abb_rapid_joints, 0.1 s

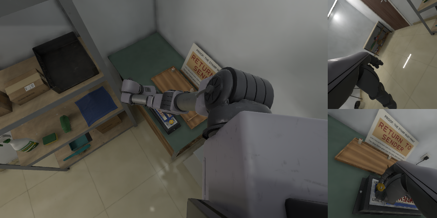R joints 18 20 44 -3 -96 145, 315 -544 858, -4 -2 -100, -92 -39 5, 24, tips 17 30 124, 22 68 125, 5 70 125, -12 43 56, -28 40 51. L joints -34 4 123 146 57 -149, 276 280 932, -1 34 -94, -92 -37 -12, 96, tips 15 12 123, 26 -105 124, 5 -106 125, -16 -106 122, -40 -102 103. Torso joints 661. Base. Head -83 66. Camera 167 -59 1751, 5 -41 -91, -99 -12 0
T_ROB_R: MoveAbsJ [17.5,20.2,43.8,-2.7,-96.2,145.4], vmax, fine, tool0;
T_ROB_R: g_MoveTo 23.9;
T_ROB_R: Set_thumb [17.0,29.8,124.4];
T_ROB_R: Set_index [22.3,67.7,125.3];
T_ROB_R: Set_middle [5.0,69.8,125.0];
T_ROB_R: Set_ring [-11.8,42.6,55.7];
T_ROB_R: Set_little [-27.7,39.8,50.8];
T_ROB_L: MoveAbsJ [-34.4,4.5,123.1,145.9,57.1,-149.0], vmax, fine, tool0;
T_ROB_L: g_MoveTo 96.0;
T_ROB_L: Set_thumb [15.1,12.0,123.1];
T_ROB_L: Set_index [25.9,-105.4,124.4];
T_ROB_L: Set_middle [5.0,-106.2,125.3];
T_ROB_L: Set_ring [-16.1,-106.2,121.7];
T_ROB_L: Set_little [-39.7,-102.0,103.2];
Set_torso [661.4];
Set_base [0.0,0.0,0.0];
Set_head [-83.0,65.9];

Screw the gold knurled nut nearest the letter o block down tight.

T_ROB_R: MoveAbsJ [17.4,20.1,44.0,-2.6,-96.2,145.4], vmax, fine, tool0;
T_ROB_R: g_MoveTo 32.0;
T_ROB_R: Set_thumb [16.0,22.8,124.4];
T_ROB_R: Set_index [22.3,71.7,125.3];
T_ROB_R: Set_middle [5.0,73.4,125.0];
T_ROB_R: Set_ring [-11.7,41.6,59.7];
T_ROB_R: Set_little [-27.7,38.8,53.8];
T_ROB_L: Set_thumb [15.0,12.0,123.1];
T_ROB_L: Set_ring [-16.1,-106.4,121.7];
Set_base [0.1,-0.2,0.0];
